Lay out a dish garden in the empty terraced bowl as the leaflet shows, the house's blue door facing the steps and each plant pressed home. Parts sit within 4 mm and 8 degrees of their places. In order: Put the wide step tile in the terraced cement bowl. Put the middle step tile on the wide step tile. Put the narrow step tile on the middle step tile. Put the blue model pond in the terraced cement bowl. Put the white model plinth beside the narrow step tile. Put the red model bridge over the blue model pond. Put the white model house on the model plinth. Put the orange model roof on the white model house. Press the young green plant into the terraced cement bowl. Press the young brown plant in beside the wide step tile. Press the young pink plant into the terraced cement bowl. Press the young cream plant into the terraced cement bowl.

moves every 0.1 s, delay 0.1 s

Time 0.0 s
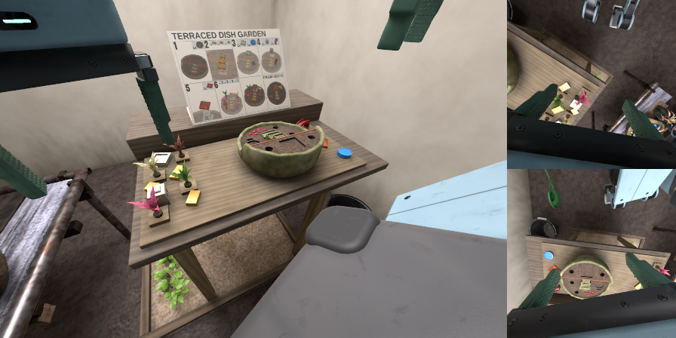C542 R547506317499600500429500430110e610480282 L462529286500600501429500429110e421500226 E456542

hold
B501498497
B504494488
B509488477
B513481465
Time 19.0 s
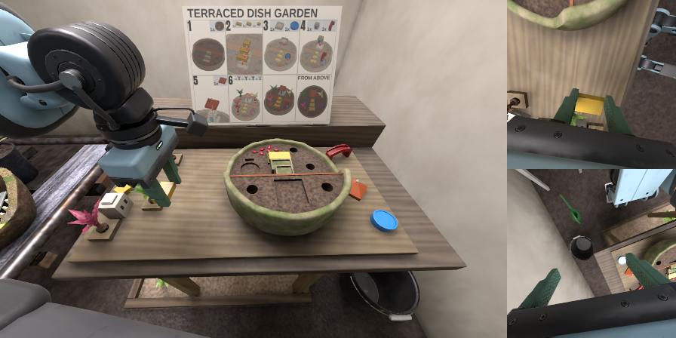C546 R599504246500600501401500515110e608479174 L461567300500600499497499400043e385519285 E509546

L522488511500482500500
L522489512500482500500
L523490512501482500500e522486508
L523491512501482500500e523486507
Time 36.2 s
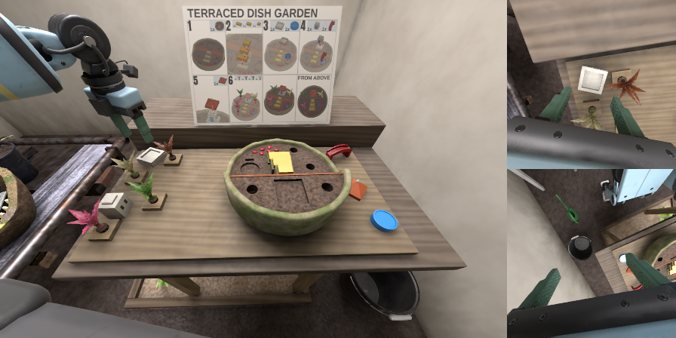C546 R604507245495600503402495520110e612483172 L421569346500600500594500466067e381522282 E509546

R520517497503505507500e522527494
R521520498503505508500e522530495
R521524500503504509500e524533498
R519528503502504509500e525537501
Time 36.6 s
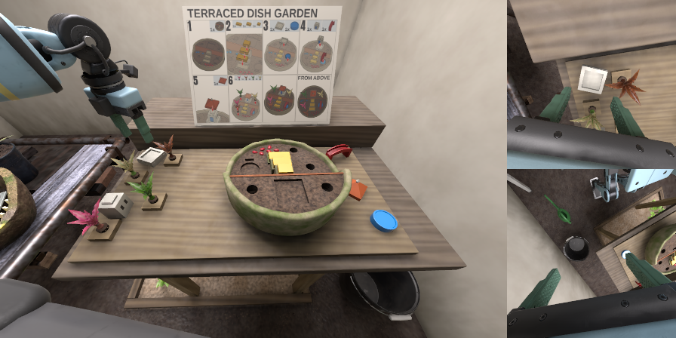C546 R613514243485598509405483527110e621495169 L421569346500600500594500466067e381522282 E509546

R516531507501503509500e525538506
R512533512500502509500e524540511
R507534516500501509500e523540516
R502535521500499508500e522541522
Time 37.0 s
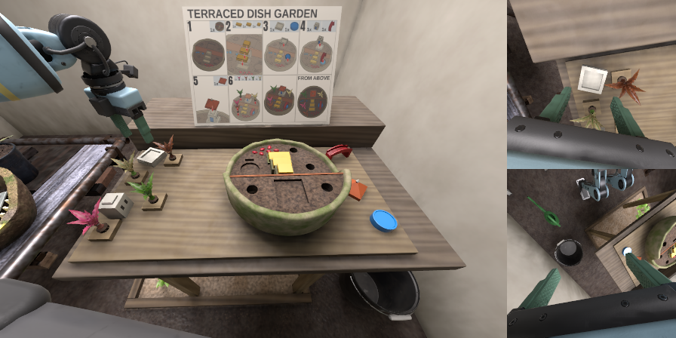C546 R620527246471595512410469531110e632512172 L421569346500600500594500466067e380522282 E509546

R497534525499498507500e520538528
R491533529498496505500e518537534
R485530532498495504500e515533539
R480527534498494502500e512527543
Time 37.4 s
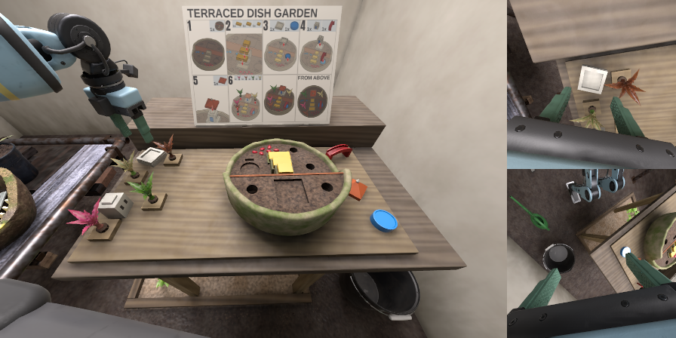C546 R619542256460591510413459529110e641529184 L421569346500600500594500466067e380522282 E509546

R475523534498493500500e508523546
R471519534499492498500e504517548 Le501500500
R469515533499491496500e501511549
R467511531499491494500e498503547
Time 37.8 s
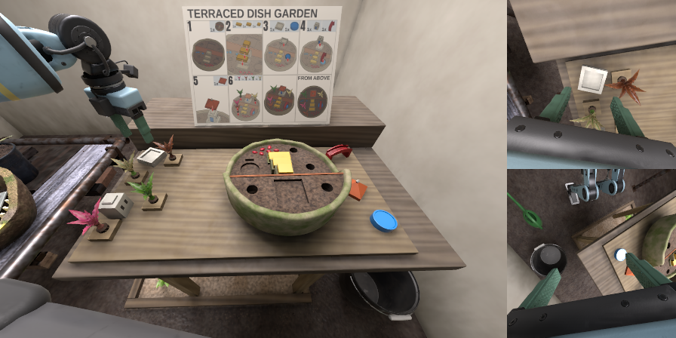C546 R609553271459591502411459521110e644540204 L421569346500600500594500466067e380522282 E509546

R466509529500492493500e494500547
R467506526501492492500e491495545 L500500500
R468504523501492491500e489491542
R470502520501493490500e487486539
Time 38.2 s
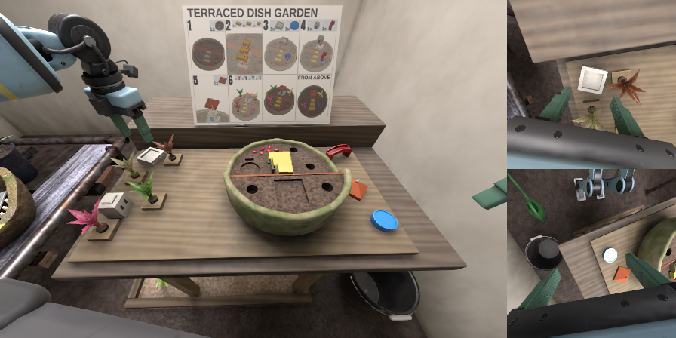C546 R594557284468595497406468509110e642540225 L421569346500600500594500466067e380522282 E509546

R472501518502494489500e486484535
R475500515503494490500e486486530
R478500512503495491500e487486525
R482499510502496491500e487485521 Le500500500
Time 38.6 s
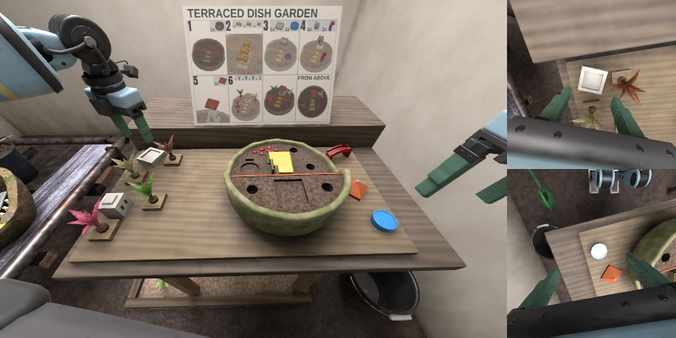C546 R580558293485599497401485498110e634532243 L421569346500600500594500466067e381522282 E509546

R485498509502497492500e487484518
R488499507502497493500e490487513
R491499505502498495500
R494499503502499496500
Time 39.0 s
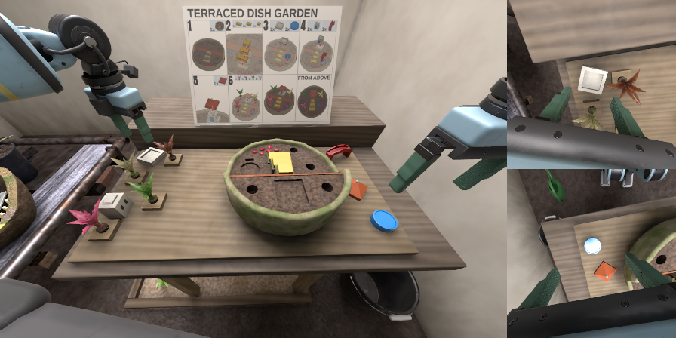C546 R575558296496600499400496493110e630527248 L421569346500600500594500466067e381522282 E509546

R496499502501499498500
hold
hold
hold
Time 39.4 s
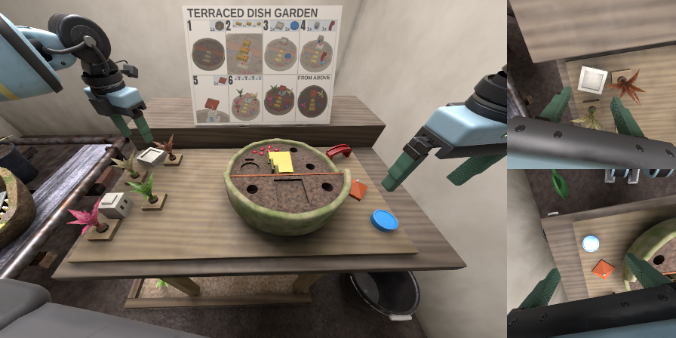C546 R573557297500600500400500492110e629526250 L421569346500600500594500466067e381522282 E509546

R500506499500495500460e502497496
R500512499500491500460e502495495
R501516499500487500460e502499496
R501518499500484500472
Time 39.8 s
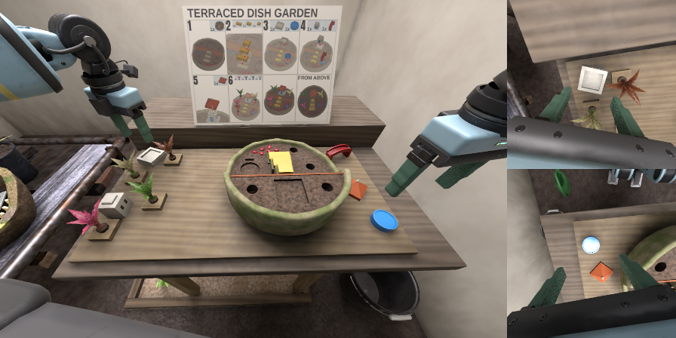C546 R573562297500600500402500479076e630525249 L421569346500600500594500466067e381522282 E509546

R501521499500484500500
R500520499500484500500
R500520499500484500500
R500521499499484500500
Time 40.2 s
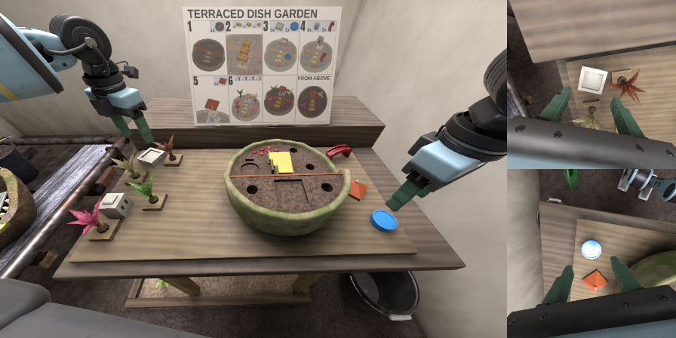C546 R573570296500600500409500459062e631529248 L421570346500600500594500466067e381522282 E509546

R500523499499485500500
R500525499500487500500
R500528499500492500500
R500528500
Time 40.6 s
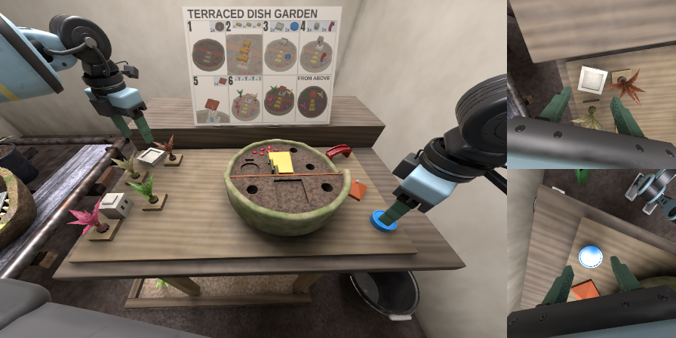C546 R573580296500600500419500441062e632534248 L421570346500600500594500466067e381522282 E509546

R500522500
R500514500
R500507500
hold
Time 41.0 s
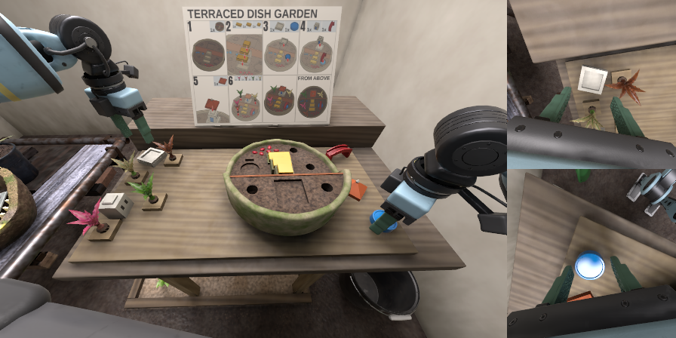C546 R573589296500600500420500440062e632539248 L421570346500600500594500466067e381522282 E509546

hold
R500500500500500500477
hold
hold
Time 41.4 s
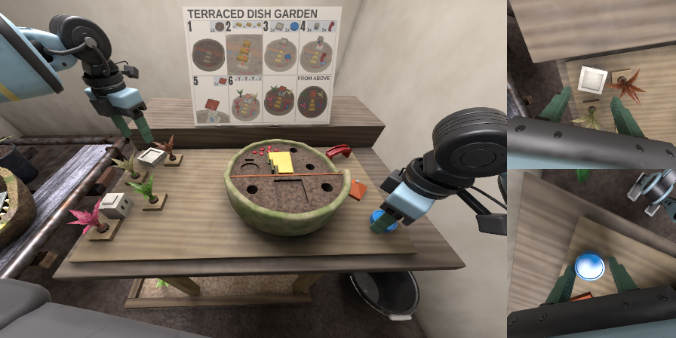C546 R573589296500600500420500440049e632539248 L421570346500600500594500466067e381522282 E509546

hold
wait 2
R500494500500500500490e500495500
R500485500e500491500
R498471501500502500500e498486502
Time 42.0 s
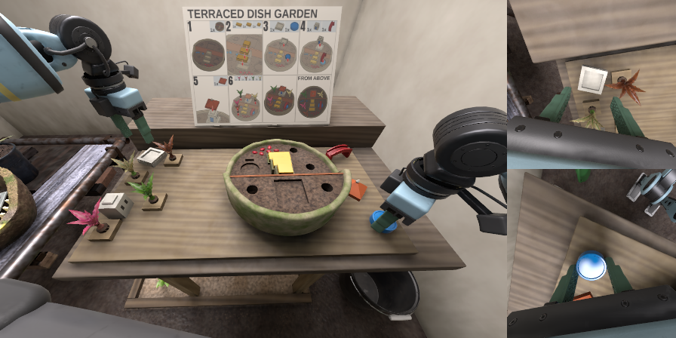C546 R573588296500600500420500440047e632538248 L421569346500600500594500466067e380522282 E509546

R495460502500504500500e494481506
R488456505501504500500
R480457508500504499500
R472461512500505499500
